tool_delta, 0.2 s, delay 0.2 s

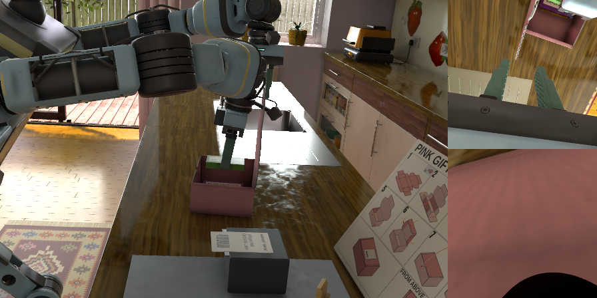R 30 380 1059, -14 99 1, -5 0 -100, 47. L 100 255 1202, 0 98 -17, -100 0 -2, 36. Base. Camera 1270, 2 32 95, 100 -7 0

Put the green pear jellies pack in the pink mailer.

R510497549500501500494 L501500500 B500500500
